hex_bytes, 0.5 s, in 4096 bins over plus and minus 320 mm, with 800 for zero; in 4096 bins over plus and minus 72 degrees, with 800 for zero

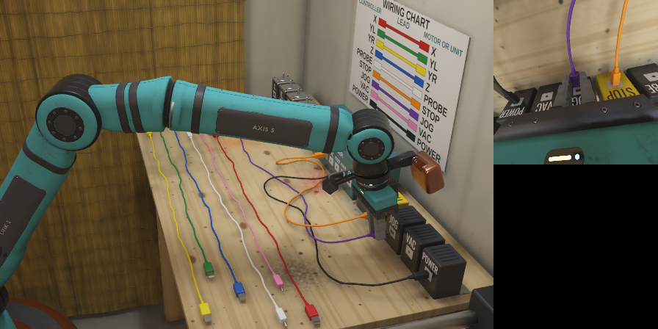R 269 696 1000, 19 98 6, -27 0 96, 16. Camera 1587, 0 48 88, 100 0 0

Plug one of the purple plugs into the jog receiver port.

7A780080E800800800FFF
